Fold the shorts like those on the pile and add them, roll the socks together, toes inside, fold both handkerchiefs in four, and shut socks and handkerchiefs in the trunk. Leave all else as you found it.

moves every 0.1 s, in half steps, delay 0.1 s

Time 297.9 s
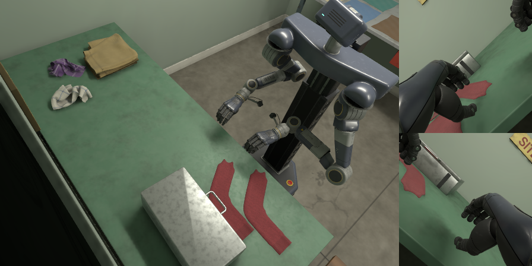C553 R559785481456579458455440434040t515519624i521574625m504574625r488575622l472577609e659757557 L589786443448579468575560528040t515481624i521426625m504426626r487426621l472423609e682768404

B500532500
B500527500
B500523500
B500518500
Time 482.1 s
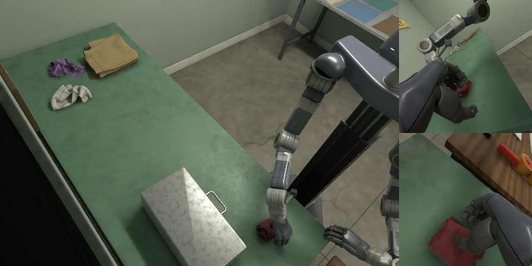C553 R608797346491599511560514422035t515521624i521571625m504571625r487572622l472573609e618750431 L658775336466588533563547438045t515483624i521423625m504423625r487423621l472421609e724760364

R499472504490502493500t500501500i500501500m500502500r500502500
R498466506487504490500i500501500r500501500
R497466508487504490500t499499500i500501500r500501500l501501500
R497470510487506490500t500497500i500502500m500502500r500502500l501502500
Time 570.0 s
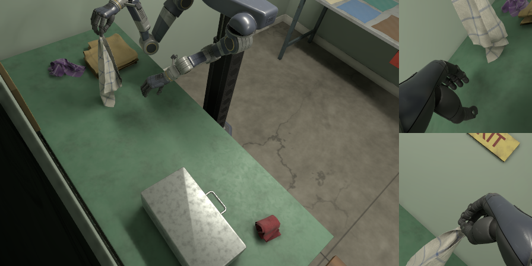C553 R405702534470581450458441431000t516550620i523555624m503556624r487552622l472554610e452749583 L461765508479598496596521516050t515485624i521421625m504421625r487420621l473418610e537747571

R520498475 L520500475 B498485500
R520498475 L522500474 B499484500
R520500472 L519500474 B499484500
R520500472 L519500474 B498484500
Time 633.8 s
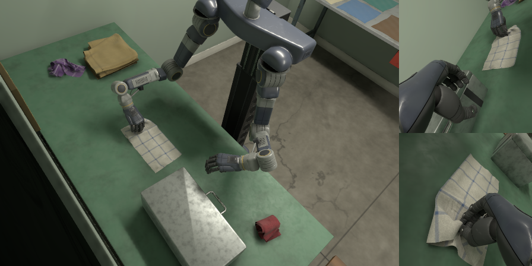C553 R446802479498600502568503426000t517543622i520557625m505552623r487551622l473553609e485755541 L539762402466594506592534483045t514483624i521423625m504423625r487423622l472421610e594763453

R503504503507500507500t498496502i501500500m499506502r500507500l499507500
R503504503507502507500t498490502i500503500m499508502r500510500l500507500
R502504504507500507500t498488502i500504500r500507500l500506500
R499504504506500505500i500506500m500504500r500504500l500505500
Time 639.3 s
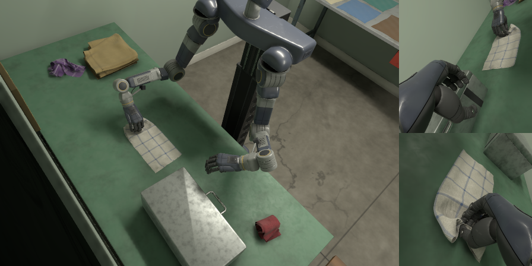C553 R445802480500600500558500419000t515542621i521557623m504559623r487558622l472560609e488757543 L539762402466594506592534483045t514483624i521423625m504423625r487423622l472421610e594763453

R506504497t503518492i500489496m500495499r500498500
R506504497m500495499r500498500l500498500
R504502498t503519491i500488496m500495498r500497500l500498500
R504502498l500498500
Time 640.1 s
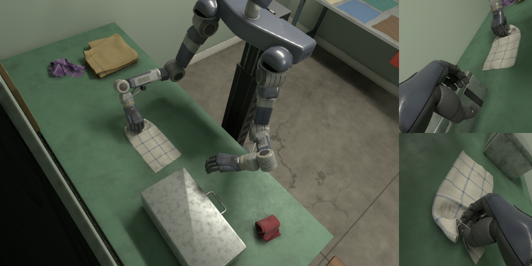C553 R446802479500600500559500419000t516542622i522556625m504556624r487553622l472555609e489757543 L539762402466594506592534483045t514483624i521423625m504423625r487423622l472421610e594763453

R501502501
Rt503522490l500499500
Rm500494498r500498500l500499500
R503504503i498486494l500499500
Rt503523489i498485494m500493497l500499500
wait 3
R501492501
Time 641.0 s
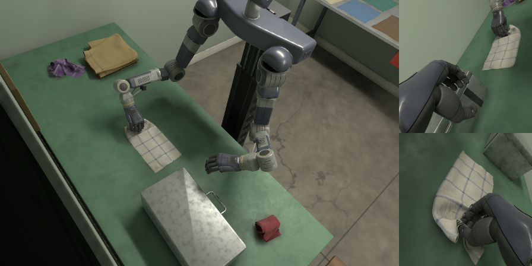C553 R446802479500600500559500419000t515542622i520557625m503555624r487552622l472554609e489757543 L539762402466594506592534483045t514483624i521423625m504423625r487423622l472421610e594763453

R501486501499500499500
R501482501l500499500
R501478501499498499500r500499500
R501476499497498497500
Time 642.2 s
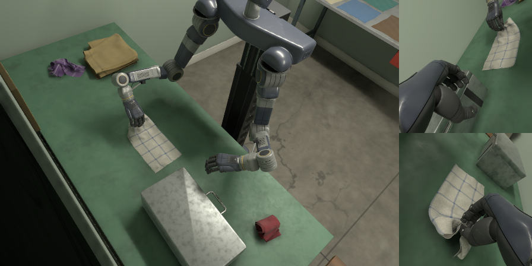C553 R448788477502600498561497420000t515543622i520557625m503555624r487551622l472553609e487756541 L539762402466594506592534483045t514483624i521423625m504423625r487423622l472421610e594763453

R512470490
R514472488501498501500
R514474485
R514476485503500500500
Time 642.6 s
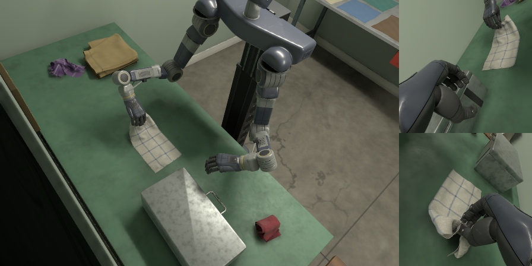C553 R450782474501600499562499421000t515543622i520557625m503555624r487551622l472553609e486755540 L539762402466594506592534483045t514483624i521423625m504423625r487423622l472421610e594763453

R514478485503500500500
R514480485503500503500
R516480485506498505500
R519482482507498507500
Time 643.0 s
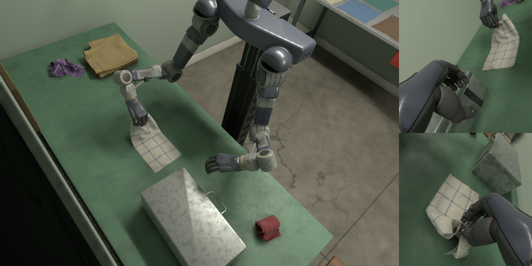C553 R453778471499600502562502421000t515543622i520557625m503555624r487551622l472553609e485754537 L539762401466594506592534483045t514483624i521423625m504423625r487423622l472421610e594763453

R518484481507500507500
R519484479506500505500
R520484478506500505500
R522486476506498505500
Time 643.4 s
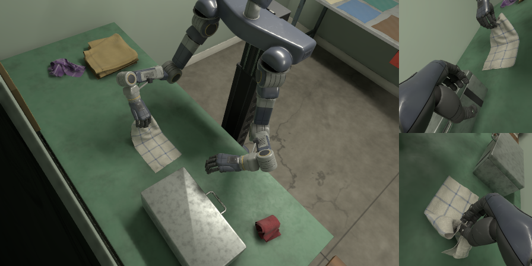C553 R457774466495600507562509422000t515543622i520557625m503555624r487551622l472553609e484752534 L539762401466594506592534483045t514483624i521423625m504423625r487423622l472421610e594763453

R522488476506498505500
R523490475506500505500
R522490476506500505500
R515494487
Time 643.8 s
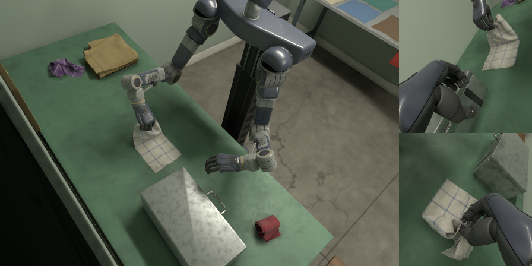C553 R461772460490599512562516423000t515543622i520557625m503555624r487551622l472553609e484750530 L539762401466594506592534483045t514483624i521423625m504423625r487423622l472421610e594763453

R506498497501500501500
hold
hold
hold
hold
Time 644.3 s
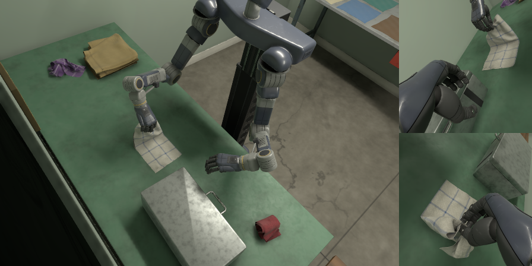C553 R462772459489598514562517423000t515543622i520557625m503555624r487551622l472553609e484750528 L539762401466594506592534483045t514483624i521423625m504423625r487423622l472421610e594763453

hold
R499498504
hold
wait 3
R512502490503498503500
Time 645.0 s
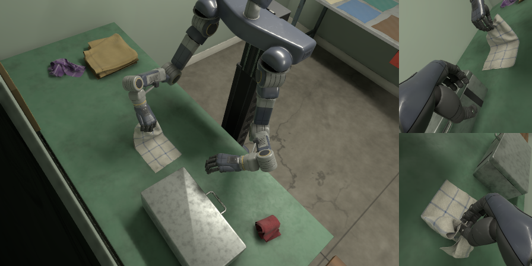C553 R462771459489599514562517423000t515543622i520557625m503555624r487551622l472553609e484750528 L539762401466594506592534483045t514483624i521423625m504423625r487423622l472421610e594763453

R522504479506498505500
R526506475507500507500
R526508475506500505500
R524508476506500505500
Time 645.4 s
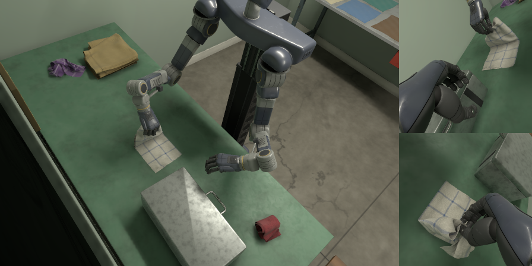C553 R466773455486597518562523425000t515543622i520557625m503555624r487551622l472553609e484749526 L539762401466594506592534483045t514483624i521423625m504423625r487423622l472421610e594763453

R522508476506500505500
R520510478506500505500
R522512479506500505500
R520512481505500507500
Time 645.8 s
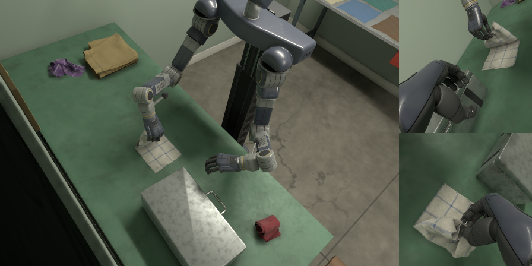C553 R471775449482596523561529426000t515543622i520557625m503555624r487551622l472553609e485747521 L539762401466594506592534483045t514483624i521423625m504423625r487423622l472421610e594763453

R519512482505498507500
R519514482506498505500
R518514484506500505500
R518518484506500505500
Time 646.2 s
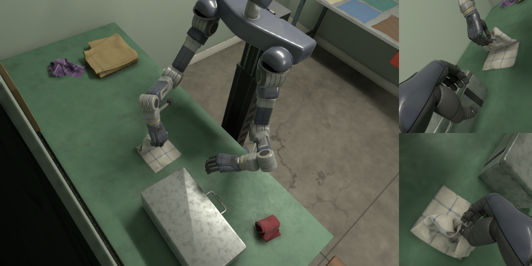C553 R475778445477594527560535428000t515543622i520557625m503555624r487551622l472553609e487746518 L539762401466594506592534483045t514483624i521423625m504423625r487423622l472421610e594763453

R518520484504500504500
R516522485504500504500
R515522487504500504500
R515524487504500504500
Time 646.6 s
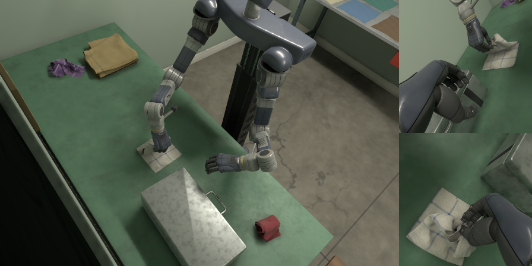C553 R478783441474591531559541430000t515543622i520557625m503555624r487551622l472553609e488744514 L539762401466594506592534483045t514483624i521423625m504423625r487423622l472421610e594763453

R514524485504500504500
R512522487506500505500
R512522490506500505500
R511520491
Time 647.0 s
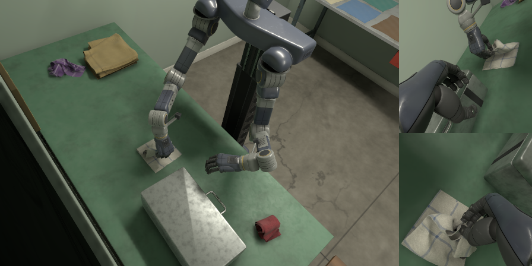C553 R481788438471589536557546432000t515543622i520557625m503555624r487551622l472553609e490742510 L539762401466594506592534483045t514483624i521423625m504423625r487423622l472421610e594763453

R511518491500500503500
R510518493500500503500
R511518494501500501500
R511516494501500501500
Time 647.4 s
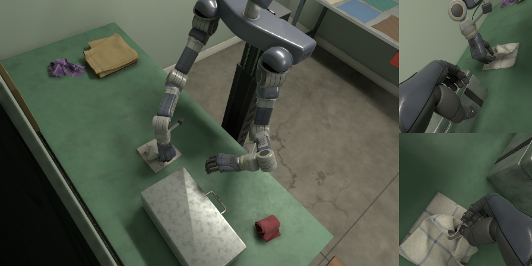C553 R483793435469588537556548432000t515543622i520557625m503555624r487551622l472553609e492741508 L539762401466594506592534483045t514483624i521423625m504423625r487423622l472421610e594763453

R510516493501500501500
R508516494501500501500
R507514495501500501500
R504508498
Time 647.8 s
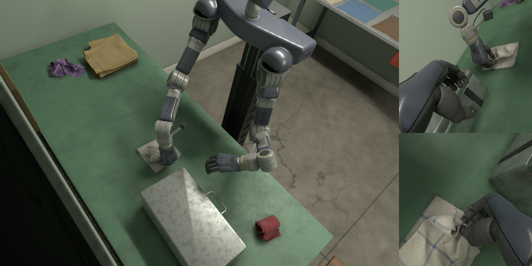C553 R485797433469587539555550433000t515543622i520557625m503555624r487551622l472553609e494739505 L539762401466594506592534483045t514483624i521423625m504423625r487423622l472421610e594763453

R501502501
hold
hold
R496500507497500500500
R493502513496500499500
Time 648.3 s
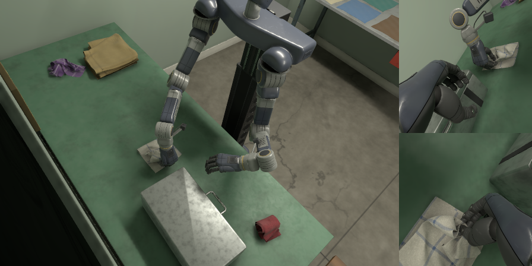C553 R485797433468587539555550433000t515543622i520557625m503555624r487551622l472553609e494739504 L539762401466594506592534483045t514483624i521423625m504423625r487423622l472421610e594763453

R492502514497500497500
R493500513497500497500
R496500507
hold
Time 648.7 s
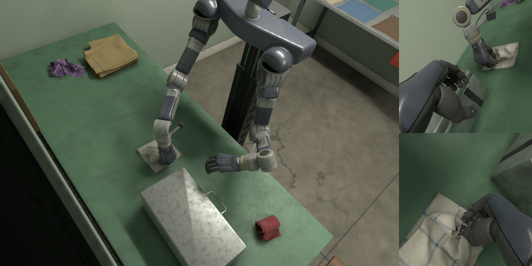C553 R484798435470588536556547432000t515543622i520557625m503555624r487551622l472553609e493742508 L539762401466594506592534483045t514483624i521423625m504423625r487423622l472421610e594763453

hold
hold
R500498503494500497500
R500498503490500493500t502515493i500488495m501496498r500502500l500502500
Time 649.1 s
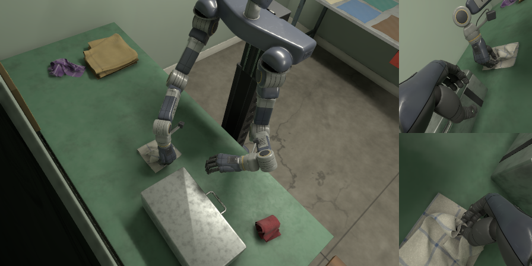C553 R484798435470588536556547432000t515543622i520557625m503555624r487551622l472553609e493742508 L539762401466594506592534483045t514483624i521423625m504423625r487423622l472421610e594763453

R501500501491500492500t501502500i501496499m501501500r500506500l500505500
R501500501491500492500t500491502i501503500m500505501r500509500l500509500
R501500501491500492500t500489502i501504500m500506501r500508500
R501500501491500492500t500488502l500506500
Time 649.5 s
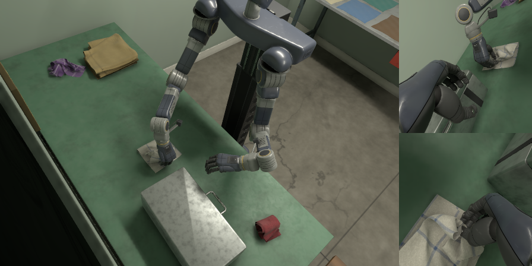C553 R484798434475592529559538429004t515539623i521558625m504558625r487558622l472559609e493744511 L539762401466594506592534483045t514483624i521423625m504423625r487423622l472421610e594763453

R501500501490500493500t500494501i500503500m500503500r500503500l500504500
R501500501490500493500t500497500i500503500m500503500r500503500l500504500
R501502501491500492500m500502500
R501502501491500492500t500498500i500503500m500502500r500503500l500503500
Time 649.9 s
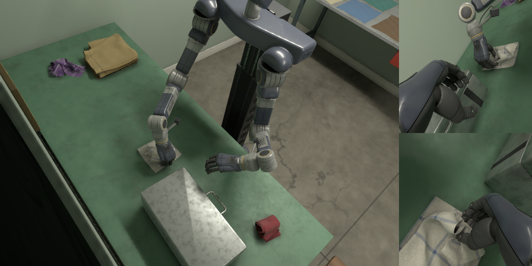C553 R484799434480595523561530426017t515531624i521563625m504563625r487563622l472565609e493746514 L539762401466594506592534483045t514483624i521423625m504423625r487423622l472421610e594763453

R501502501491500492500
R501502501493500493500t500497500i500502500m500502500r500503500l500502500
R501502501491500495500t500498500m500502500
R501502501490500493500t500497500i500502500m500503500r500502500l500502500
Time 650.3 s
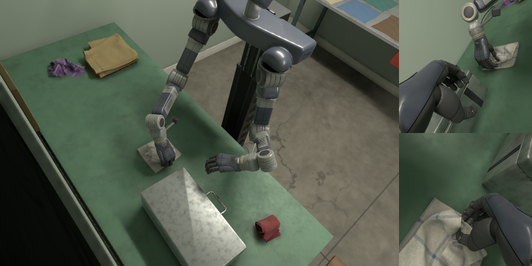C553 R485800433486598517562522425022t515528624i521565625m504565625r487566622l472568609e493748516 L539762401466594506592534483045t514483624i521423625m504423625r487423622l472421610e594763453

R501504501491500492500
R501504501491500492500
hold
hold
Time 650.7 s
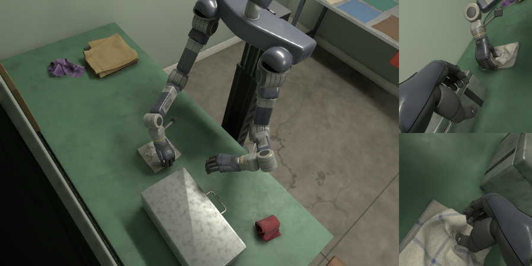C553 R485801433491599510563514424026t515526624i521567625m504567625r487567622l472569609e494750518 L539762401466594506592534483045t514483624i521423625m504423625r487423622l472421610e594763453

hold
hold
R500488503499502499500
R500476506496504496500
R500472506496504496500
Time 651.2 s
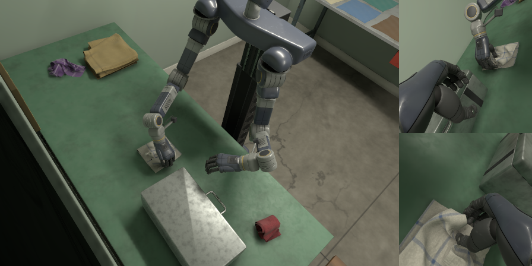C553 R485800433492599510563513423026t515526624i521567625m504567625r487567622l472569609e494750519 L539762401466594506592534483045t514483624i521423625m504423625r487423622l472421610e594763453

R500472503496502496500
R500472503496502496500
R500474503496506496500t500501500r500498500l500498500
R497476506497516497500i500499500m500499500r501500500l501500500
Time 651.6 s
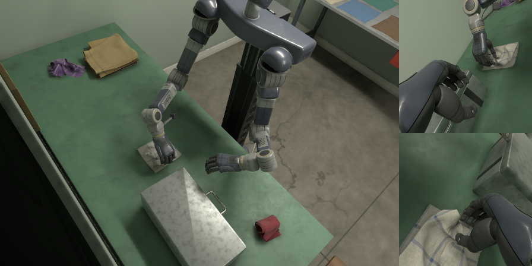C553 R485794433495600506561508421026t515526624i521567625m504567625r487567622l472569609e494751520 L539762401466594506592534483045t514483624i521423625m504423625r487423622l472421610e594763453

R495474509496528499500i500501500r500498500l500498500
R492474514496534499500t500505499i500498500r500496500l500496500
R490476520496534499500t500502500m500498500r500499500l500499500
R485476525497534500500t500504499
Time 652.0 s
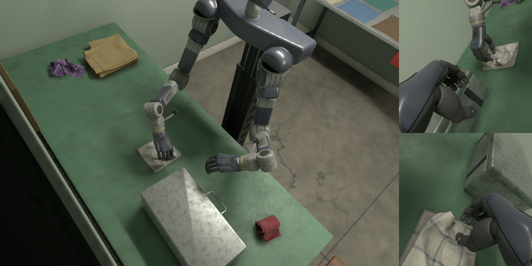C553 R484789434498600504546505411024t515528624i521567625m504566625r487565622l472567609e496754524 L539762401466594506592534483045t514483624i521423625m504423625r487423622l472421610e594763453

R483476528497536500500t500501500i500498500m500497500r501500500l501500500
R480478533497536497500t500503499m500499499r500499500l500499500
R479478538497534497500t500500501i500498500m500498500r500498500l500498500
R476478541497534500500t500503500m500499500
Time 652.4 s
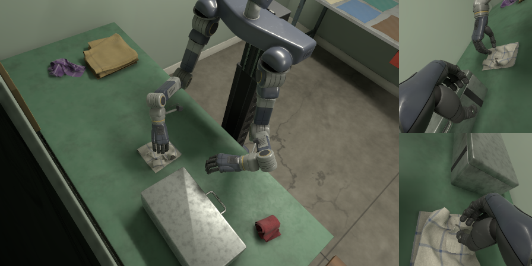C553 R481784440499600502521502402018t515531624i521564625m504564625r488564622l473566609e500759531 L539762401466594506592534483045t514483624i521423625m504423625r487423622l472421610e594763453

R476480538497532500500t500500501
R485488525499520499500t500504499i500497500m500499500
Rt500499500i500499500
hold
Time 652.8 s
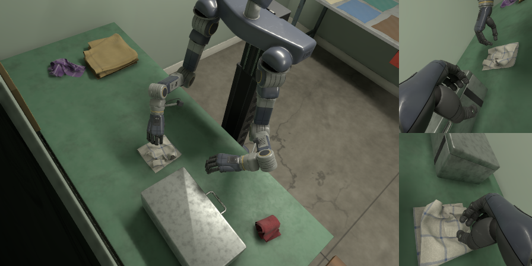C553 R476780447500600500499500400015t515533624i521562625m504563625r488563622l472565609e503761536 L539762402466594506592534483045t514483624i521423625m504423625r487423622l472421610e594763453

Ri500501500
hold
hold
R508502500502514504500t500502500i500499500r500499500l500499500
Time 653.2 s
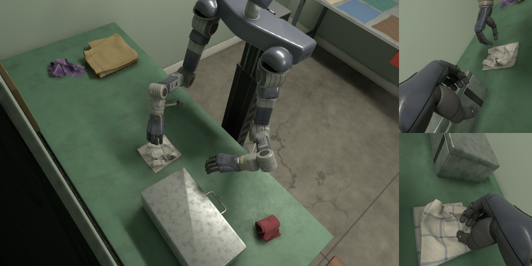C553 R476780447500600500499500400015t515532624i521562625m504562625r488563622l472565609e503761536 L539762401466594506592534483045t514483624i521423625m504423625r487423622l472421610e594763453

R517508496503528508500t500506498i500497499m500498499r500498500l500498500
R521512495505534510500t500501500i500499500m500499500
R520512494505534510500t500504499i500498500m500498500
R518512495503532511500t500498500i500501500m500501500r500499500l500499500
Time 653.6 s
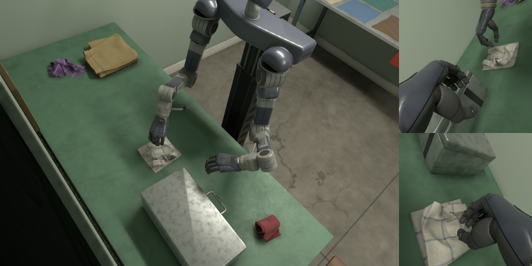C553 R479782446495600504479502402011t515535623i521560625m504561625r488561622l472563609e506762537 L539762401466594506592534483045t514483624i521423625m504423625r487423622l472421610e594763453

R517512496503532511500t501505499i500497499m500499500r500499500l500499500
R514514497503534508500t500498501i499500500
R514516497503534508500t500504499i500497499m500498499r500498500l500499500
R514516497505534510500t500497501i500502501m500500501r500499500l500499500
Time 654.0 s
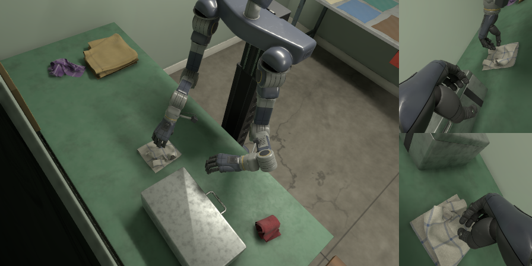C553 R483785444489599508455503411008t515536623i521559625m504560625r488560622l472562609e509763536 L539762401466594506592534483045t514483624i521423625m504423625r487423622l472421610e594763453

R513516498505534510500t500505499i500498500m500499500r500498500l500498500
R510518498505534510500t500498502i500500501m500498501
R508518500503532508500t500502500i500499500m500499500
R507516498502526507500t501508498i500495499m500497499
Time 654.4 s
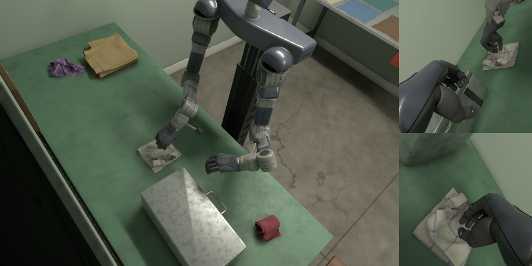C553 R485789444485598515433501425006t515537624i521558625m504559625r488558622l472560609e510762532 L539762401466594506592534483045t514483624i521423625m504423625r487423622l472421610e594763453

R506518500502518507500t500501500i500499500m500499500
R504520501502510504500t500504499i500498499m500498499
R504520501t499494502i500502501m500500501
R504522501
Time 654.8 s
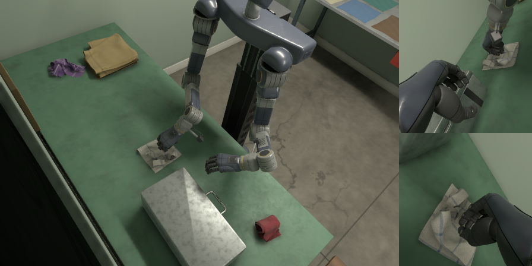C553 R486793443483597518425500434000t516541623i521556624m504557625r488558622l472560609e511761529 L539762401466594506592534483045t514483624i521423625m504423625r487423622l472421610e594763453

R506524503
R503524503
R501522501
R500514503
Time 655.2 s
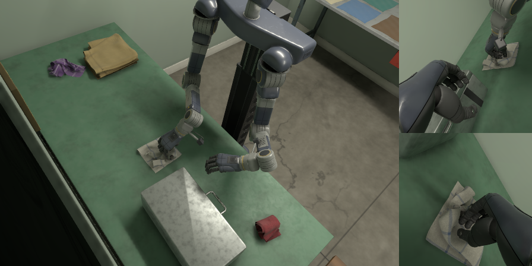C553 R487799443483597518425500434006t515536625i521558626m504557626r488558622l472560609e511761530 L539762401466594506592534483045t514483624i521423625m504423625r487423622l472421610e594763453

hold
hold
hold
hold
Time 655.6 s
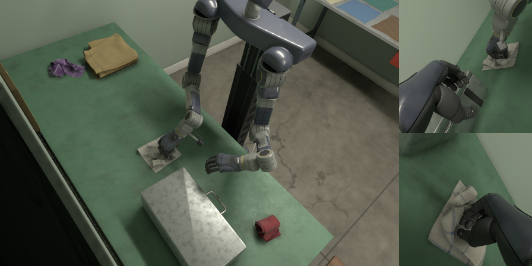C553 R487800443483597518425500434006t515536625i521558626m504557626r488558622l472560609e511761530 L539762401466594506592534483045t514483624i521423625m504423625r487423622l472421610e594763453

R500500500t500497500i500502500m500503500r500503500l500503500
R499500499499500499500i500503500
R498498496t500495500i500505500m500505500r500505500l500505500
Rt500497500i500503500r500503500l500502500
R500498497t500495500i500505500m500505500r500505500l500505500
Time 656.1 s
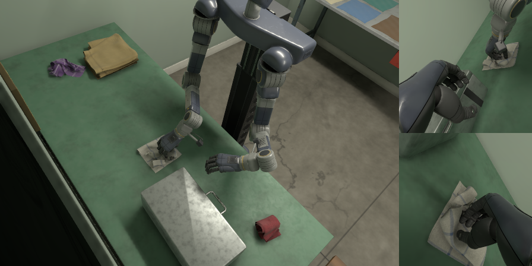C553 R486800442484597518425500434014t515532625i521561625m504561626r488562622l472564609e511761529 L539762401466594506592534483045t514483624i521423625m504423625r487423622l472421610e594763453

R498498496t500497500i500503500m500503500r500502500l500503500
R498498496t500495500i500506500m500505500r500505500l500505500
R497498497t500497500i500503500m500503500r500503500l500502500
R497498497t500494500i500506500m500505500r500506500l500505500
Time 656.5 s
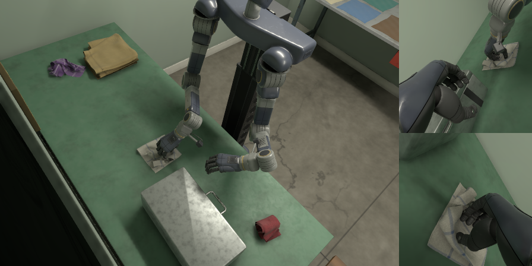C553 R486800441484597518425500434024t515527625i521566625m504566626r488567622l472569609e511760528 L539762401466594506592534483045t514483624i521423625m504423625r487423622l472421610e594763453

R497500497t500497500i500502500m500502500r500502500l500503500
R499500499t500494500i500506500m500506500r500505500l500506500
R500498497t501497500i500502500m500503500r500502500l500503500
R498498496t501494500i500506500m500506500r500506500l500506500
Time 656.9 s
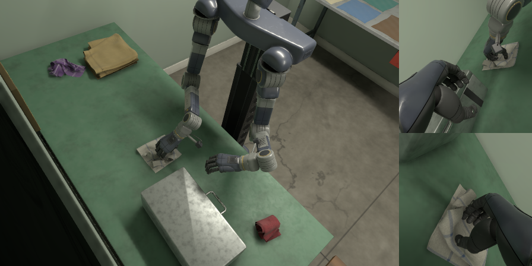C553 R485800440484597518425500434034t514522625i521572625m504572626r488572622l472574610e511760527 L539762401466594506592534483045t514483624i521423625m504423625r487423622l472421610e594763453

R497498497t500497500i500502500m500502500r500503500l500502500
R497498497t500494500i500506500m500506500r500506500l500506500
R497498497t500497500i500503500m500503500r500503500l500502500
R500500497t500494500i500507500m500506500r500506500l501506500
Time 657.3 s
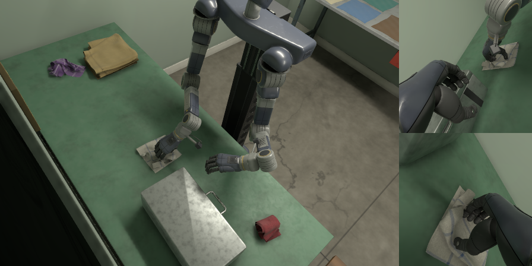C553 R485800439484597518425500434045t515517625i521576625m504577626r488577622l472580610e510760526 L539762401466594506592534483045t514483624i521423625m504423625r487423622l472421610e594763453

R500500497t500497500i500503500m500502500r500502500l501502500
R497498497t500494500i500506500m500506500r500506500l501505500
R497498497t500497500i500502500m500503500r500503500l500502500
R499498499t500494500i500506500m500506500r500506500l500503500
